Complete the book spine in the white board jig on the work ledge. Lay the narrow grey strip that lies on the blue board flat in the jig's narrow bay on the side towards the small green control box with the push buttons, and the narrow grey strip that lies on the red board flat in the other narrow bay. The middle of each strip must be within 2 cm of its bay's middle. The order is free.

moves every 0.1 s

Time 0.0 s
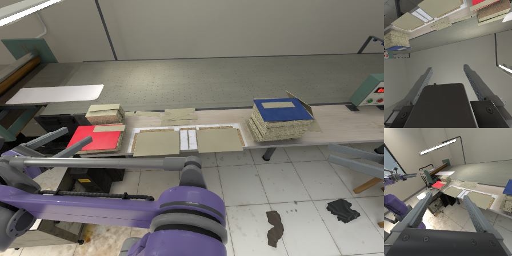C547 R584584312421523557561541568080e549558216 L418590330533529590406498535080e500562264

L500500500500500500478
L497502502499500502500
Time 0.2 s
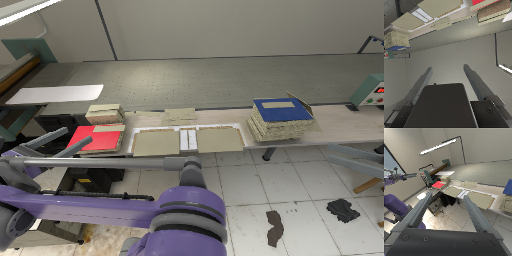C547 R584584312421523557561541568080e549558216 L418590330533530590406498535076e500562264

L493506506497500506500
L489510511495500510500
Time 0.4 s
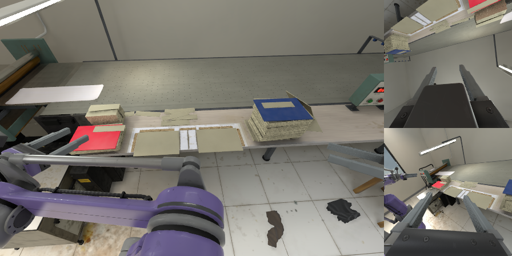C547 R584584312421523557561541568080e549558216 L416592332531534589407493536058e499562263

L487513515494501514500
L485514518493500516500
